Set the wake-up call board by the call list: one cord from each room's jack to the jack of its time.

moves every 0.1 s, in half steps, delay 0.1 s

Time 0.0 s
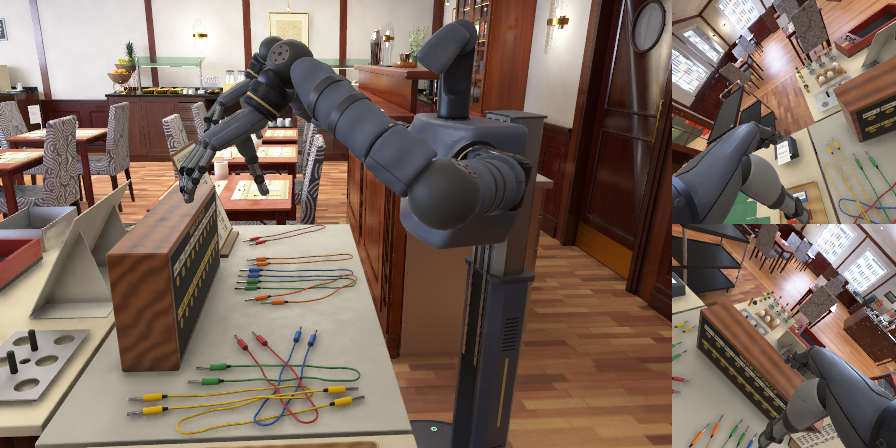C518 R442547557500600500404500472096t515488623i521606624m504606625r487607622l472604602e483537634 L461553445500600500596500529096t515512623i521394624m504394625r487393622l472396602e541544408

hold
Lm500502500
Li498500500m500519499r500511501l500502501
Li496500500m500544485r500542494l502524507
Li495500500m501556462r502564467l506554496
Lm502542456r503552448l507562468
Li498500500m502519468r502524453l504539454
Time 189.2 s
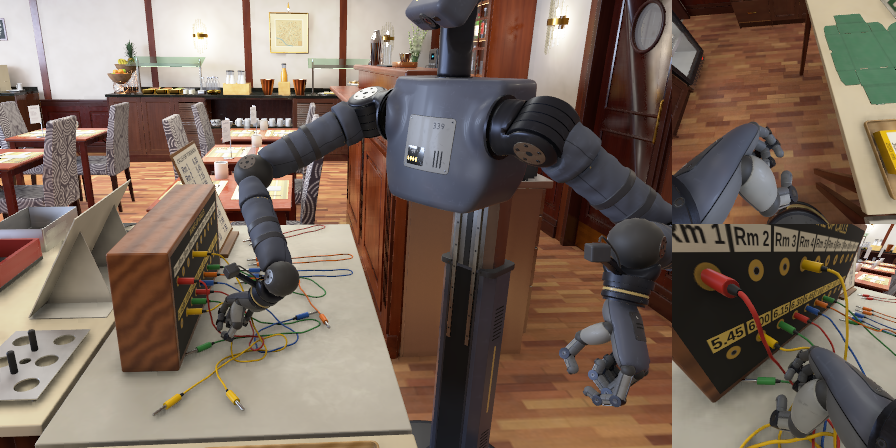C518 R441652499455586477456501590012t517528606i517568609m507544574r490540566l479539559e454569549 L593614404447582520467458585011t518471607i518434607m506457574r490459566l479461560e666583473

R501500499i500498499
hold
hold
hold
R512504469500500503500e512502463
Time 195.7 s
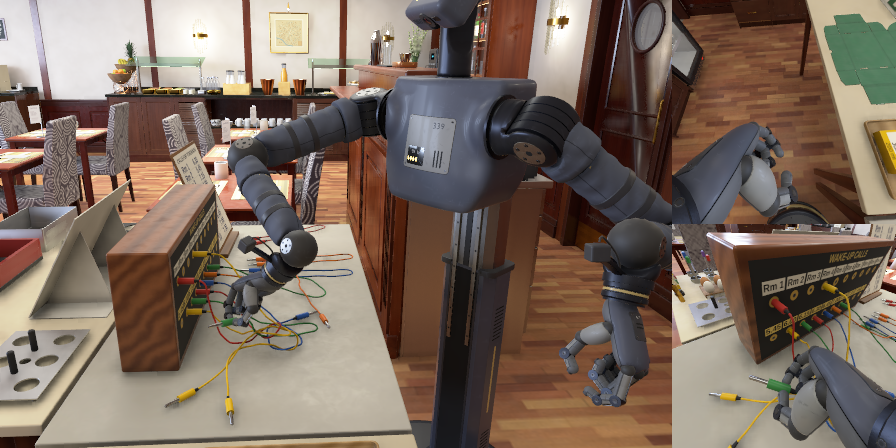C518 R452633477467587463439510579001t517535606i519557607m507545562r490542556l478542551e453558538 L593614405447582520467458585011t518471607i518434607m506457574r490459566l479461560e666583473

R495400532488514481500
R494414545483518477500
R491426556482520476500
R485436568482518476500
R478442580482518479500
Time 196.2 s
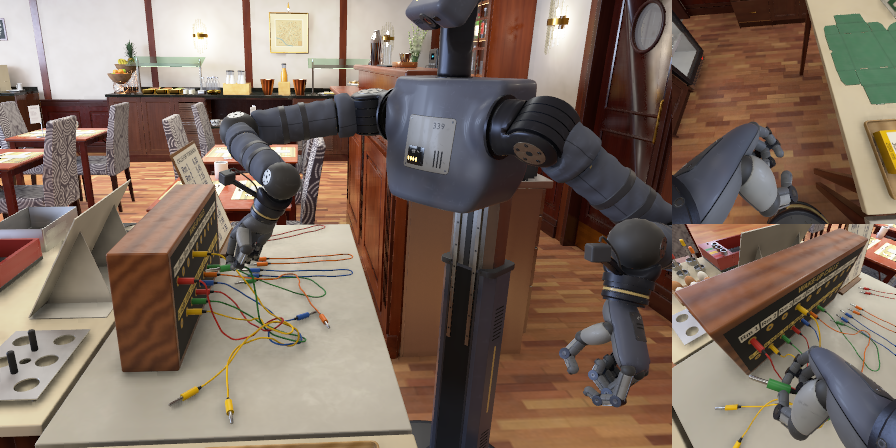C518 R451606488477586455457533584001t517535606i519557607m507545562r490542556l478542551e445545556 L593614404447582520467458585011t518471607i518434607m506457574r490459566l479461560e666583473

R471452590485516484500
R468462596489512489500
R465474599493510493500
R466486600496510496500
R477502603493512498500
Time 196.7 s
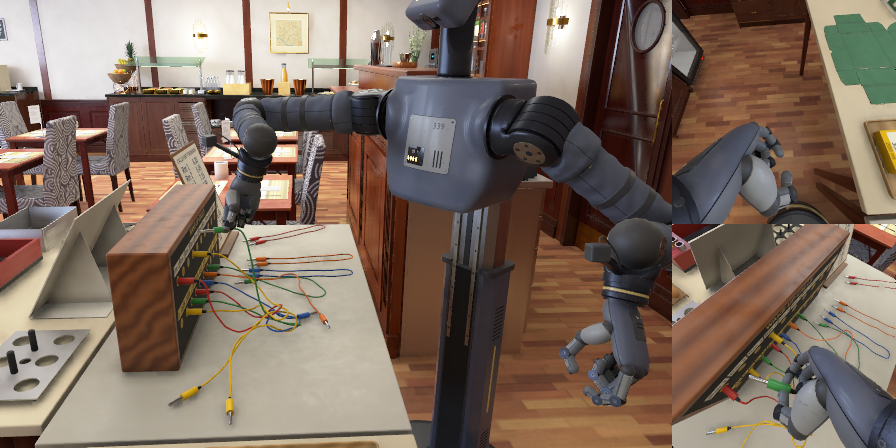C518 R443595514481583447472547584001t517535606i519557607m507545562r490542556l478542551e447539591 L593614405447582520467458585011t518471607i518434607m506457574r490459566l479461560e666583473

R489516603489516503500
R501530602486520505500
R511544601484522507500
R513556594484524510500
R509560584483524511500
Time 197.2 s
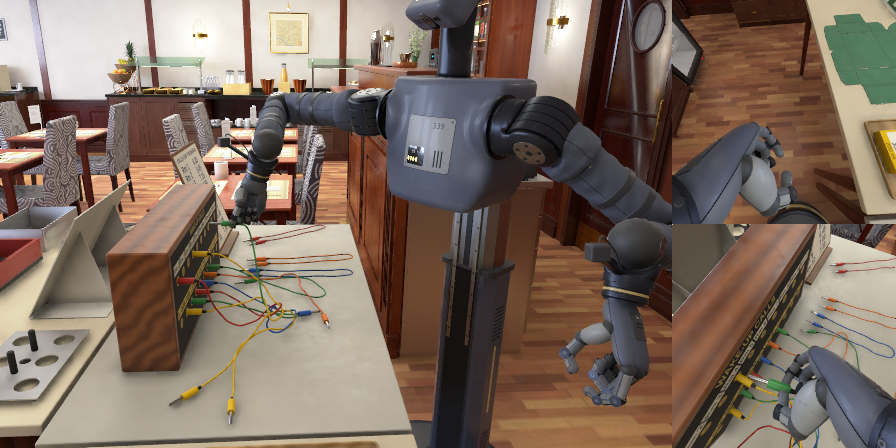C518 R441601539470576442483556581001t517535606i519557607m507545562r490542556l478542551e463537622 L593614405447582520467458585011t518471607i518434607m506457574r490459566l479461560e666583473

R496560565483522508500
R484556546484518504500
R476546527489514503500
R474532511494508500500
R484518501497504500500
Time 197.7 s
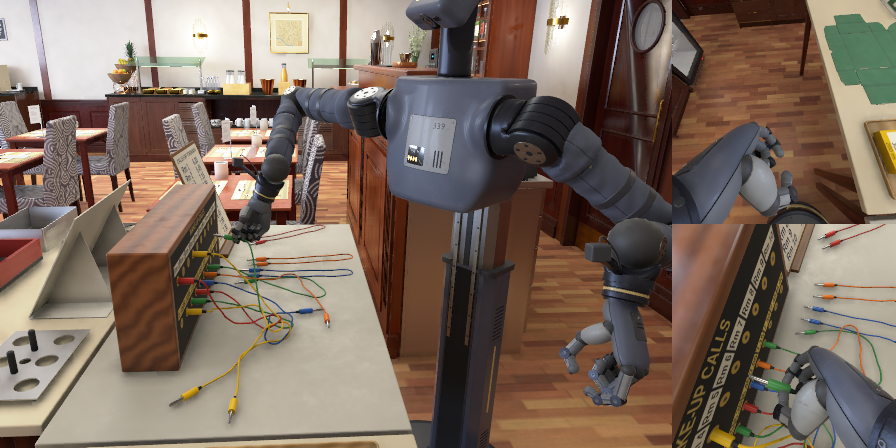C518 R437617555453564439494567574001t517535606i519557607m507545562r490542556l478542551e474533633 L593614405447582520467458585011t518471607i518434607m506457574r490459566l479461560e666583473

hold
hold
hold
hold
hold
R499498501
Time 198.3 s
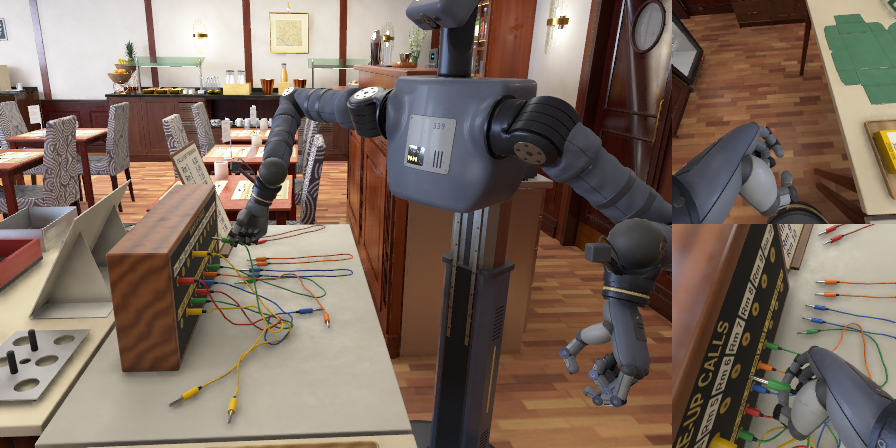C518 R436618555452563439495567574001t517535606i519557607m507545562r490542556l478542551e473534632 L593614405447582520467458585011t518471607i518434607m506457574r490459566l479461560e666583473

hold
hold
R500500500
hold
R500500500500498497500
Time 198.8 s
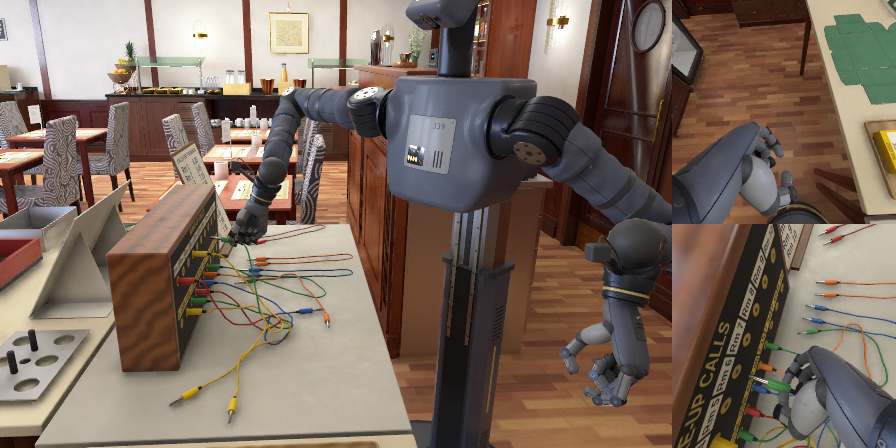C518 R436618555452563439495567574001t517535606i519557607m507545562r490542556l478542551e473534632 L593614404447582520467458585011t518471607i518434607m506457574r490459566l479461560e666583473

R496502501500496489500
R493502501502494482500
R494500500502494487500
hold
hold
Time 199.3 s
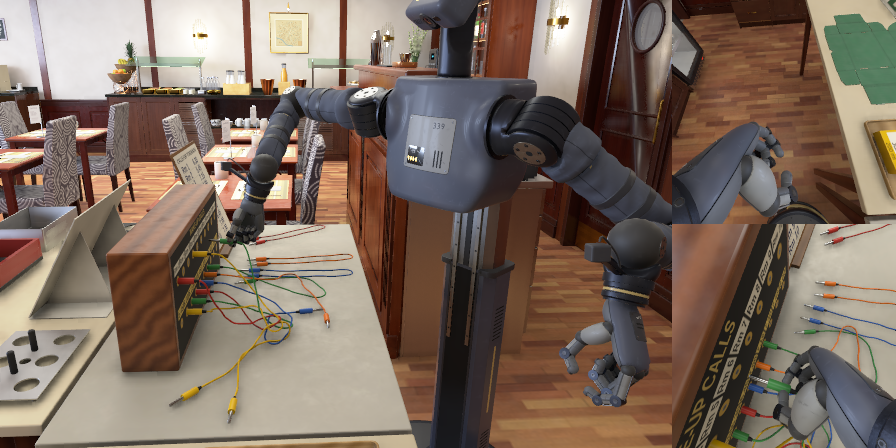C518 R435619555461568438499567574001t517535606i519557607m507545562r490542556l478542551e474533632 L593614404447582520467458585011t518471607i518434607m506457574r490459566l479461560e666583473

R500500500
hold
R494498500
R487496501
R483496500
R483498500
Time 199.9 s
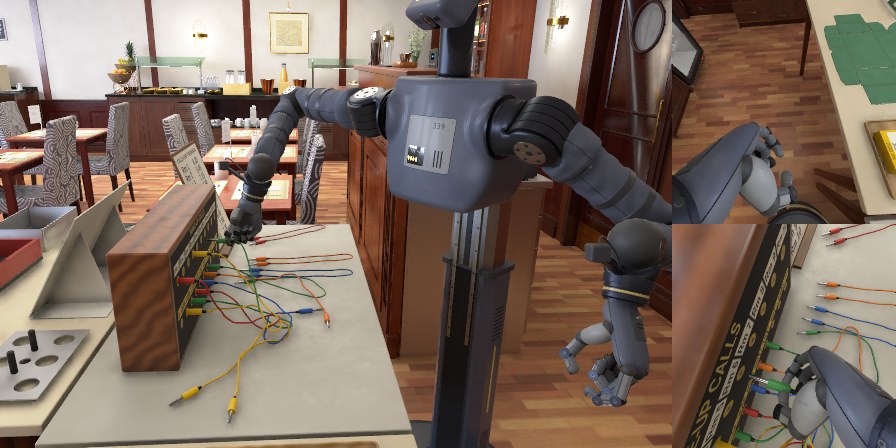C518 R434618555461568438498567574001t517535606i519557608m507545562r490542556l478542551e473533632 L593614404447582520467458585011t518471607i518434607m506457574r490459566l479461560e666583473

R484500498
R486498500
R487498501
R490496501
R490496501
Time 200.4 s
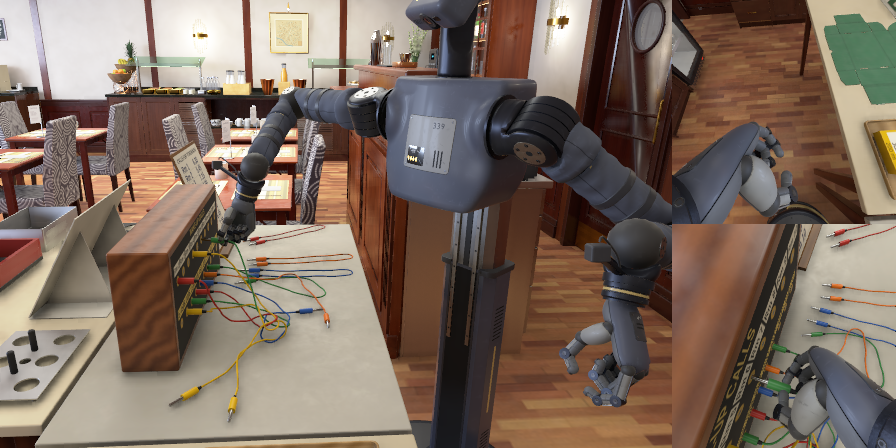C518 R429618555461568438499567574001t517535606i519557608m507545562r490542556l478542551e473534632 L593614404447582520467458585011t518471607i518434607m506457574r490459566l479461560e666583473

R491496503
R496496501
hold
hold
hold
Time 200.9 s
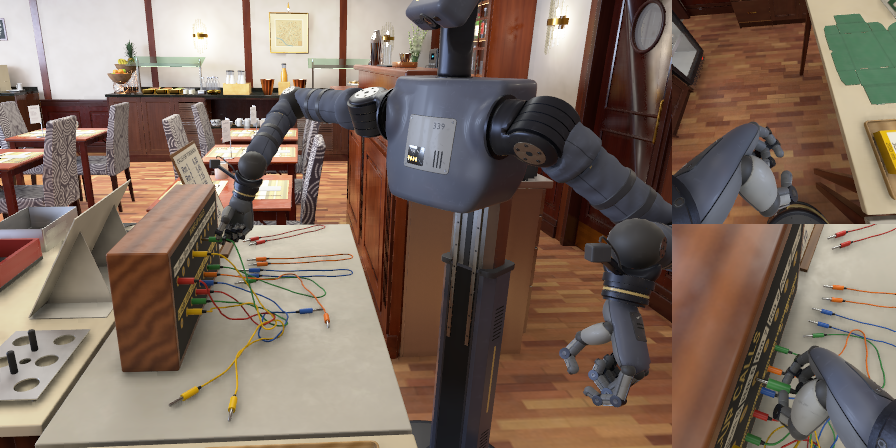C518 R428617555461568438499567574001t517535606i519557608m507545562r490542556l478542551e473534632 L593614404447582520467458585011t518471607i518434607m506457574r490459566l479461560e666583473

R490498498
R482496498
R479492498
R480492497
R483494494
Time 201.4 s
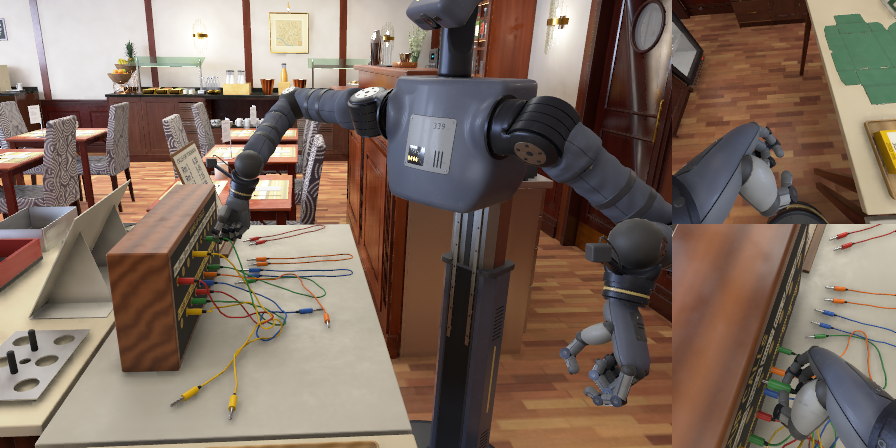C518 R426617555461568438499567574001t517535606i518557608m507545562r490542556l478542551e472534631 L593614405447582520467458585011t518471607i518434607m506457574r490459566l479461560e666583473

R480498491t503517490i504482488r500501500
R477502491
R475506491
R476508495
R476506501
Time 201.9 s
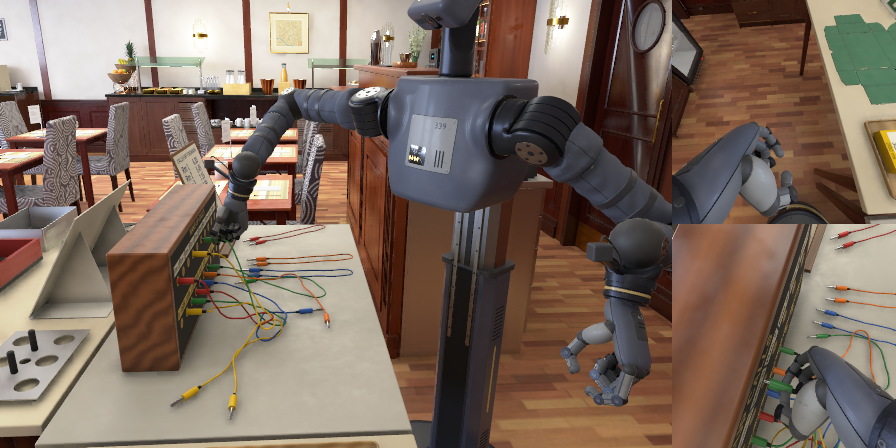C518 R424617555461568438499567574001t516536605i518557607m507545562r490543556l478542550e471535630 L594614405447582520467458585011t518471607i518434607m506457574r490459566l479461560e666583473

R476504504
R476500507
R477496505
R477494505
R480496500
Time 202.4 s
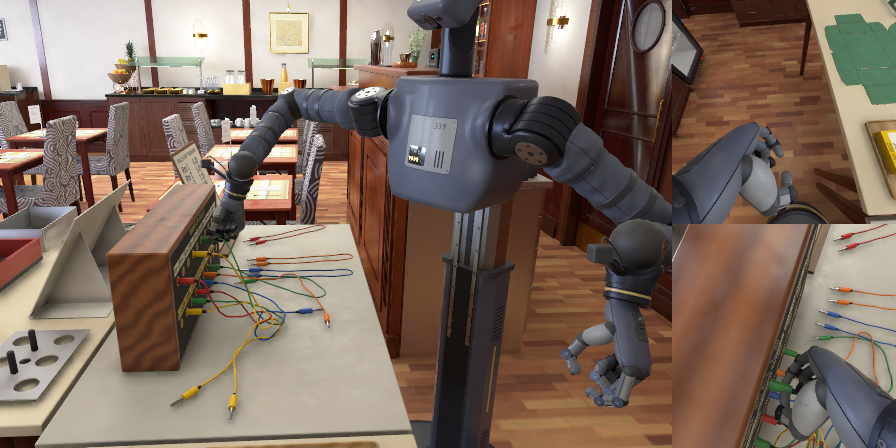C518 R422617555461568438499567574001t515535606i518557608m507545562r490543556l478542550e471534630 L594614404447582520467458584011t518471607i518434607m506457574r490459566l479461560e666583473

R483498497
R494500497
R506500497
R507500499
hold
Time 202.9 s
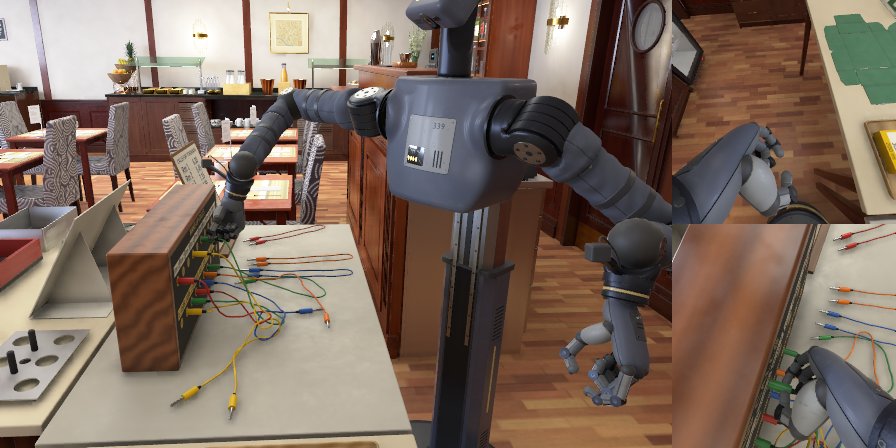C518 R423617555460568438499567574001t516535606i518557608m507545562r490543556l478542550e471534630 L593614404447582520467458585011t518471607i518434607m506457574r490459566l479461560e666583473

Rt503515492i503486492
Rt502511494i502489494r500501499
Rt502509495i502491495r500500499
Rt501503499i501497499r499500500
Rt500499500i500501500r500499500
Rt500498500i500502500
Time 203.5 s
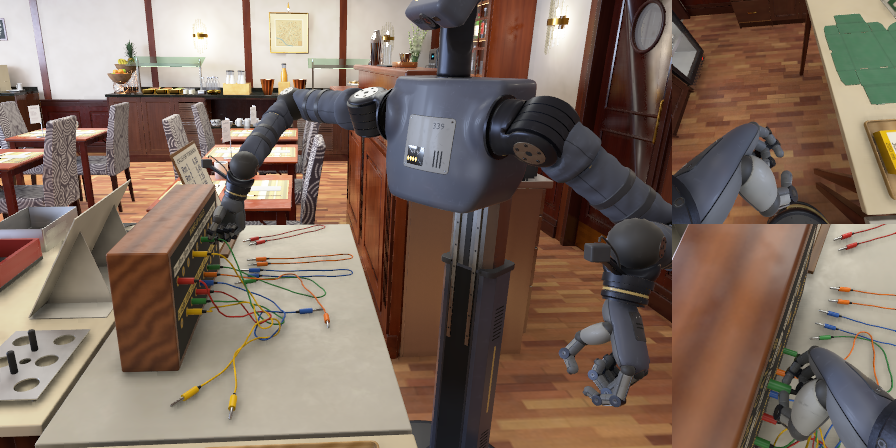C518 R423617555461568438498567574002t517535606i519557608m507545562r490543555l478542550e471534630 L593614404447582520467458585011t518471607i518434607m506457574r490459566l479461560e666583473

Rt499497500i499503499
Rt499496500i499503499
Rt500494500i499507499m500499505r500499502l501498502
Rt501497500i499505500m500498507r500498506l500498505
Rt501499500m500498508r500499505l500499504
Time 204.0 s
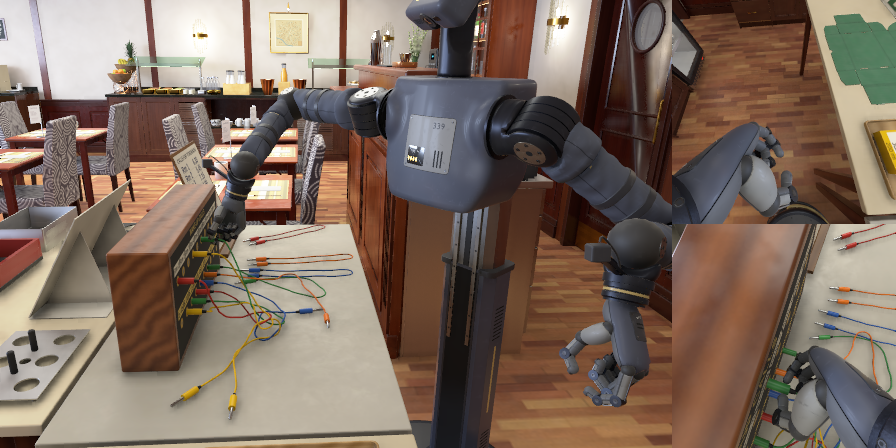C518 R423617555461568438498567574010t516529606i518563607m507545563r490542556l478541551e471534631 L593614404447582520467458585011t518471607i518434607m506457574r490459566l479461560e666583473

Rm500500506r500499503l500499506
Rm500500505r500500505
Rl501499504
R501498501r500500504
R514488509
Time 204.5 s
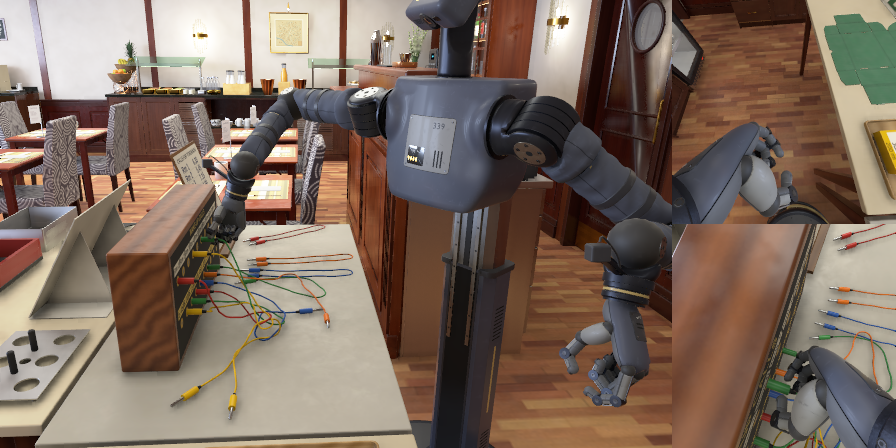C518 R423617555461568438498567574011t517528606i517566608m507543573r490540564l479539558e471534631 L593614404447582520467458585011t518471607i518434607m506457574r490459566l479461560e666583473

R528478517500498500500e527492524
R545466523503496500500e539490532
R561460519507492502500e542488532
R568460487510488502500
R567466449511484503500
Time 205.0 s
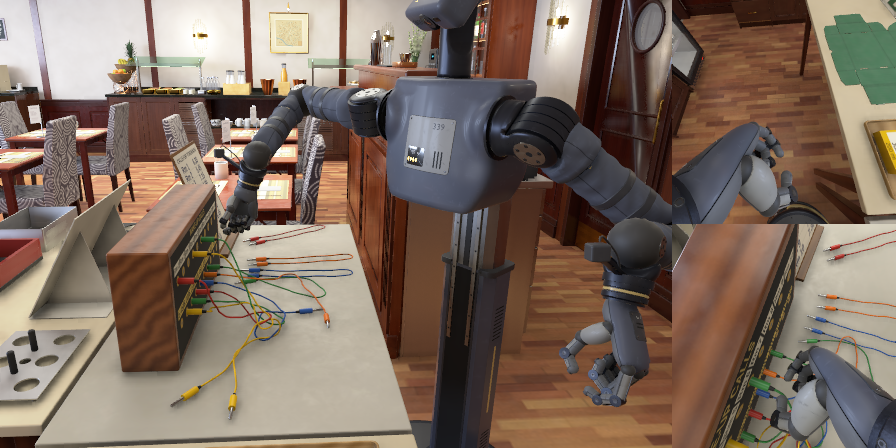C518 R431611559462569438497566575011t517528606i517566608m507543574r490540566l479539559e480532637 L593614404447582520467458585011t518471607i518434607m506457574r490459566l479461560e666583473

R558476419513484502500
R548482406511484500500
R542486400510484502500
R540490400510486504500
R538492399511488506500e414528369
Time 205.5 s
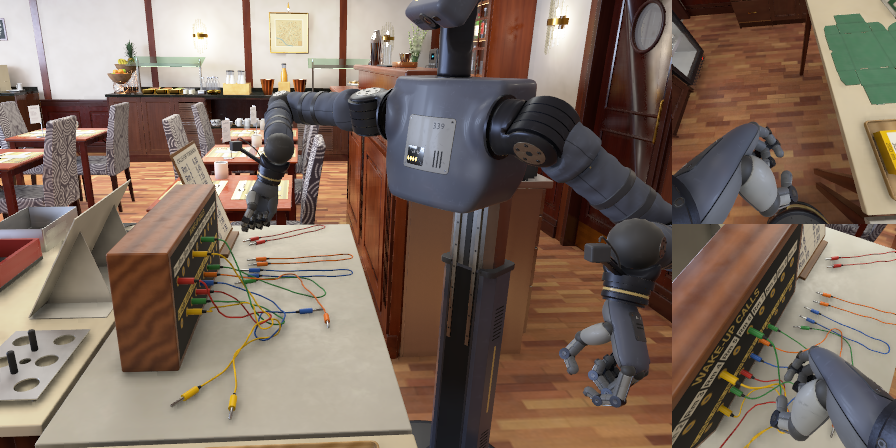C518 R449603539470575441483556581011t517528606i517566608m507543574r490540566l479539559e463537622 L593614404447582520467458585011t518471607i518434607m506457574r490459566l479461560e666583473

R535496396513488504500
R531500394515488504500
R528506394517490506500
R525512394518492507500e478508337
R521516393521492510500e494482330
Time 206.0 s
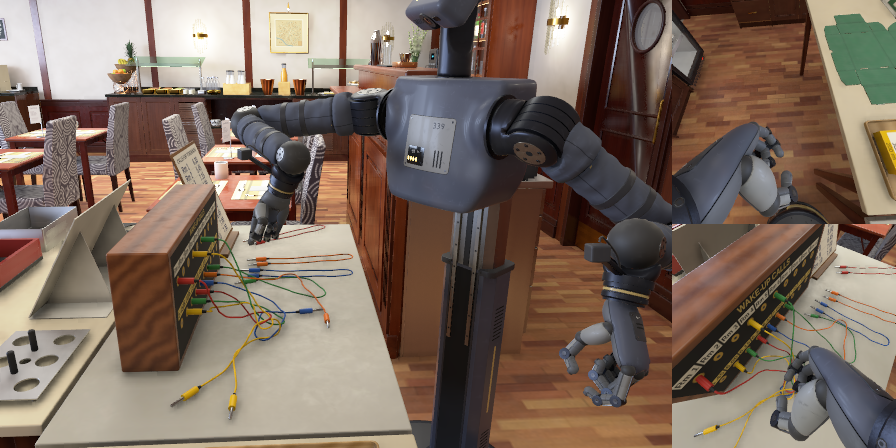C518 R458603510472581449471544585011t517528606i517566608m507543574r490540566l479539559e445545581 L593614404447582520467458585011t518471607i518434607m506457574r490459566l479461560e666583473

R516522393522494512500e511460330
R510530395524494513500e529454338
R498540401524490513500e543472358
R487550409521484513500
R474562428517476512500
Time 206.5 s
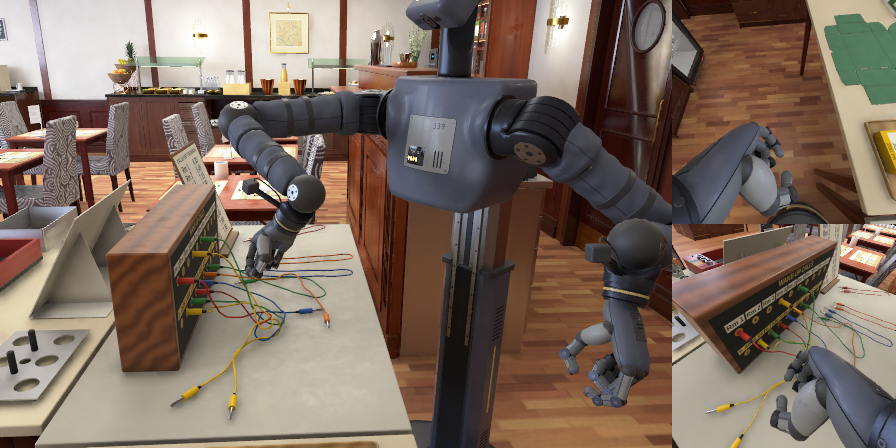C518 R461611482465587466461520590011t517528606i517566608m507543574r490540566l479539559e450537536 L593614404447582520467458585011t518471607i518434607m506457574r490459566l479461560e666583473

R461572446511470511500
R452574468506466509500e511540489
R451574484501462504500e497538514
R449576494499462504500
R451578495499464504500
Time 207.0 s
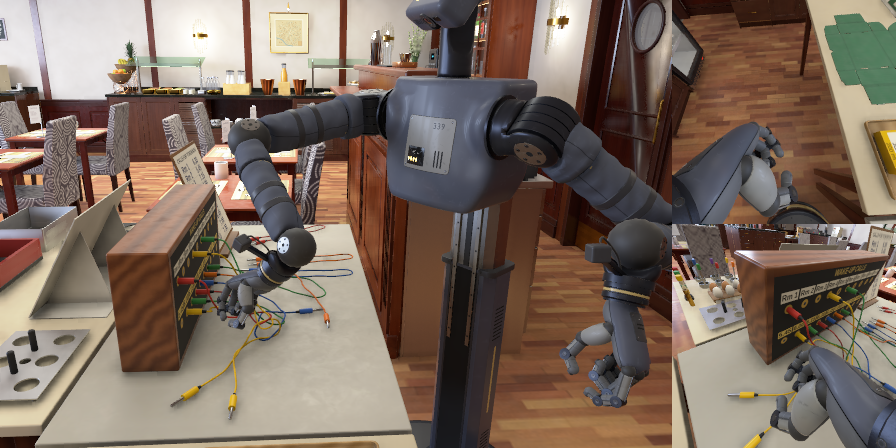C518 R452628468466588466439507579011t517528606i517566608m507543574r490540566l479539559e457546526 L593614404447582520467458585011t518471607i518434607m506457574r490459566l479461560e666583473

R460574494500468506500
R469566494501472507500
R480554494503478506500
R490540496501486504500
R497524500500492503500e504524507
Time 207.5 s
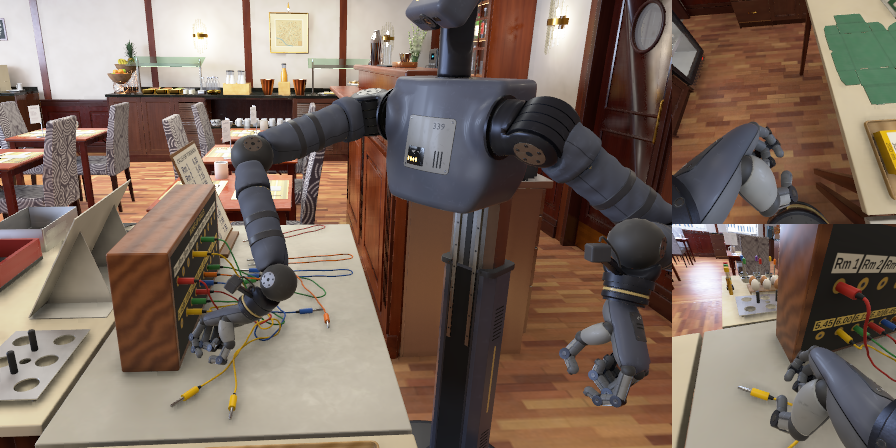C518 R440647465472586458418502558011t517528606i517566608m507543574r490540566l479539559e458555527 L593614404447582520467458585011t518471607i518434607m506457574r490459566l479461560e666583473

hold
hold
hold
R492504486500502500500e506514500
R482510473e513528496
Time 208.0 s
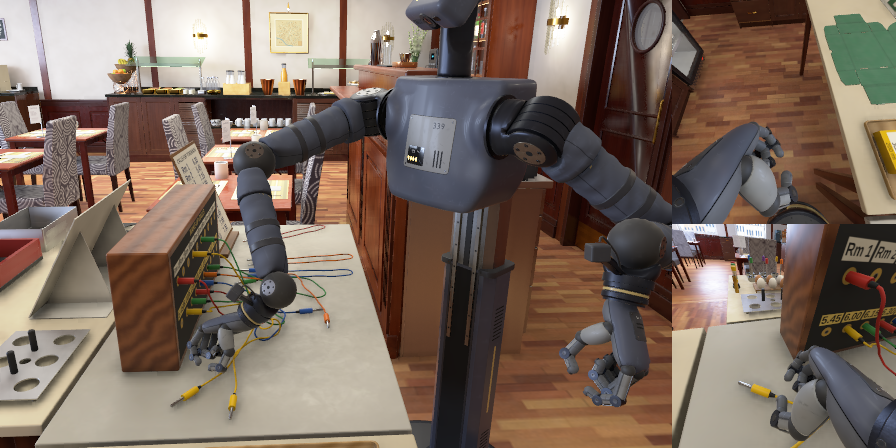C518 R440651465472586457416500554011t517528606i517566608m507543574r490540566l479539559e458558528 L593614404447582520467458585011t518471607i518434607m506457574r490459566l479461560e666583473

R479516470500502500500e519528490
R479520473
R489526483
R497530494
R499526499
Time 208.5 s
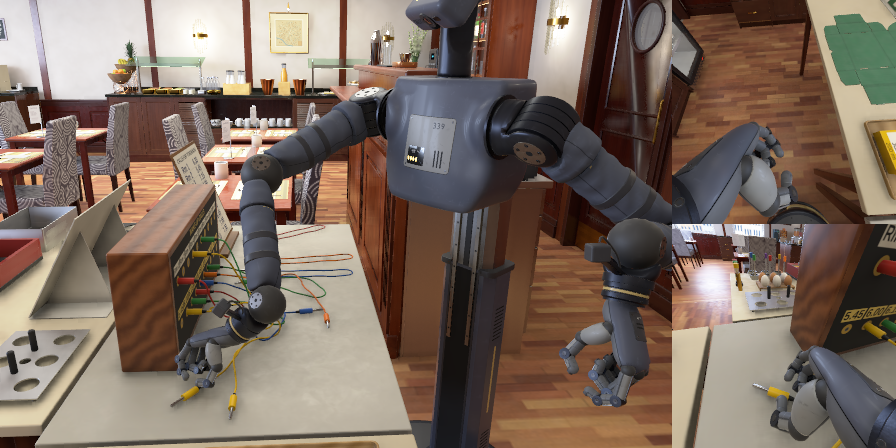C518 R435656458472586457417500555011t517528606i517566608m507543574r490540566l479539559e464565525 L593614404447582520467458585011t518471607i518434607m506457574r490459566l479461560e666583473

R499522501
R500518500
R501514501
R501508501
hold
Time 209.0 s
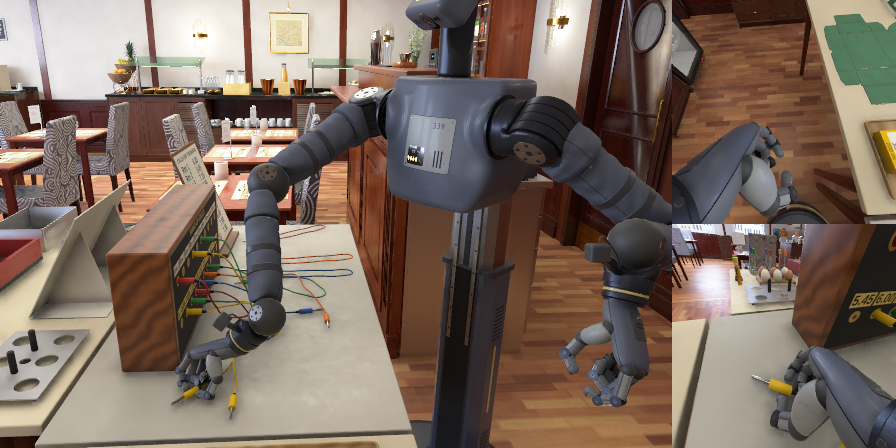C518 R435662458472586457416500555011t517528606i517566608m507543574r490540566l479539559e467570524 L593614404447582520467458585011t518471607i518434607m506457574r490459566l479461560e666583473

hold
hold
hold
Rt500505500i501495500
hold
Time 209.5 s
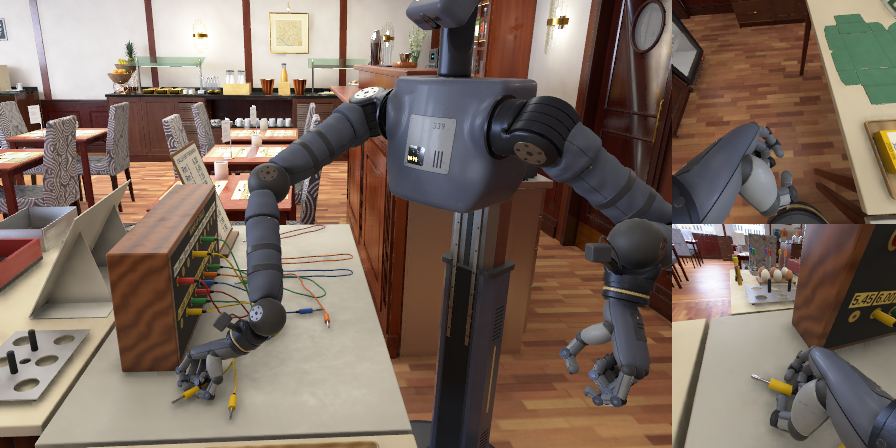C518 R435662458472586457416500555011t518528606i517566607m507543574r490540566l479539559e467570524 L593614405447582520467458585011t518471607i518434607m506457574r490459566l479461560e666583473

hold
Ri500496500
Ri500496500
Rt499502500i500496500
Rt499501499i500498499
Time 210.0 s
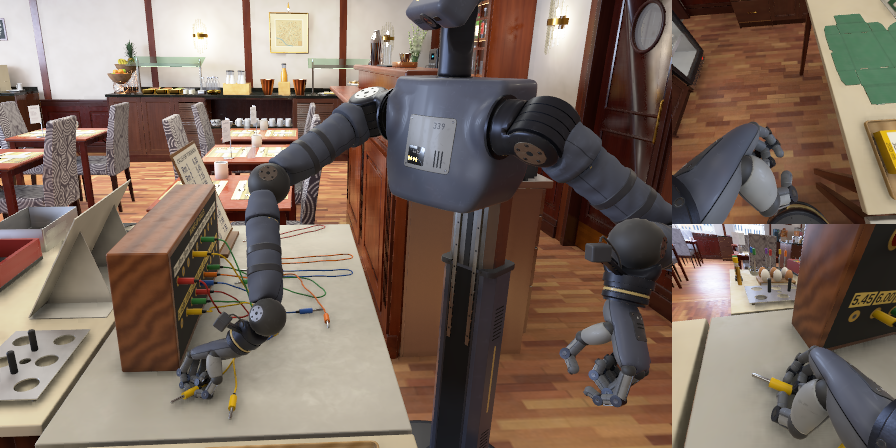C518 R435662458472586457416500555004t518533606i518559607m507543574r490540566l479539559e467570524 L593614405447582520467458585011t518471607i518434607m506457574r490459566l479461560e666583473

Rt501509496i502491496m500500498r500500498l500501498
Rt501516492i503485491m500500497r500500497l500500497
R500502500t502518491i504484490m500500497
Ri503484490m500500497r500500497l501500497
Ri503484491m500500497r500500497
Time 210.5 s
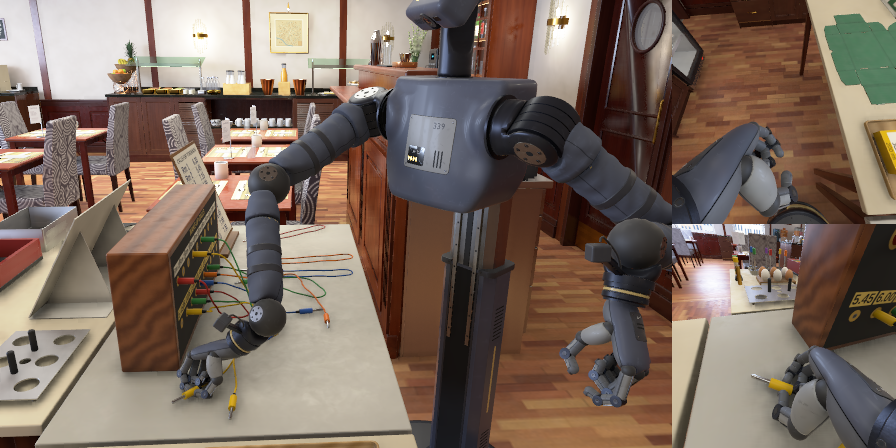C518 R435662458472586457416500555000t518535605i519557607m507543571r490540563l479539557e467570524 L593614404447582520467458585011t518471607i518434607m506457574r490459566l479461560e666583473

Rm500500497l501501498
Rm500500497r500500497l500500498
hold
R501492501m500500497r499501497l500500498
R507474502499502499500
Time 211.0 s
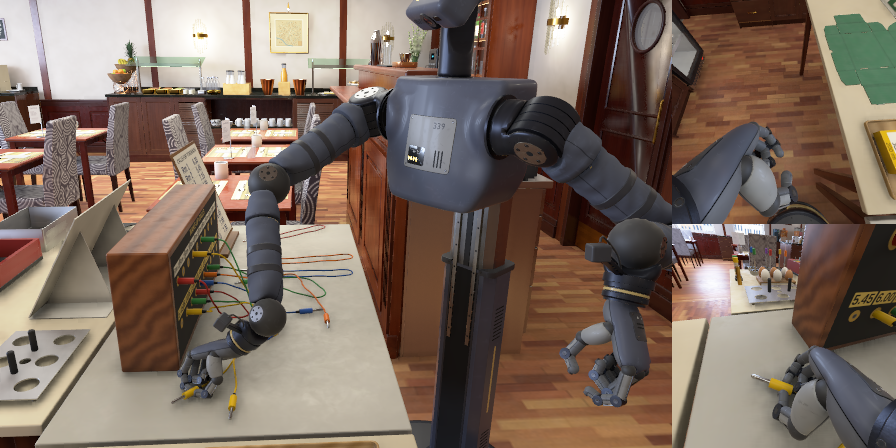C518 R435662458472586457416500555000t518535605i519557607m507543567r491540559l479539553e467570524 L593614404447582520467458585011t518471607i518434607m506457574r490459566l479461560e666583473

R516454502497504497500t501513493i503487492m500500497r500501498l500501498
R530442502499506496500t501508496i502491495m500501498r500501498
R538430508497508494500l500501499
R541420516494512491500t501510495i502490494m500501499r499501499l500501499
R532414527492518489500t501512494i502488493m500501499r500502499
